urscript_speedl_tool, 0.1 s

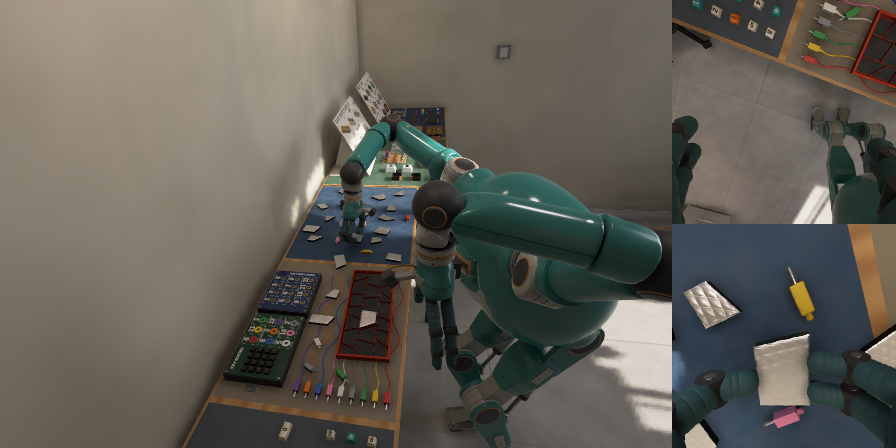R 5 747 1134, -1 100 -1, -51 -1 -86, 33, tips 0 -26 129, 12 24 131, -12 24 131. L 121 520 501, 0 100 0, -9 0 100, 126, tips 0 75 145, 12 -74 147, -12 -74 147. Base. Camera 786, -4 52 85, 100 8 0

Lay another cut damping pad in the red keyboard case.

speedl(in_tool([0.086, 0.203, -0.030, -0.06, 0.07, -1.57]), a=5) # right
rq_move(219) # right
set_thumb([0.000, 0.000, 0.000]) # right
set_index([0.000, 0.000, 0.000]) # right
set_middle([0.000, 0.000, 0.000]) # right
speedl(in_tool([0.000, 0.000, 0.000, 0.00, 0.00, 0.00]), a=5) # left
rq_move(0) # left
set_thumb([0.000, 0.000, 0.000]) # left
set_index([0.000, 0.000, 0.000]) # left
set_middle([0.000, 0.000, 0.000]) # left
set_base([0.000, 0.000, 0.00])
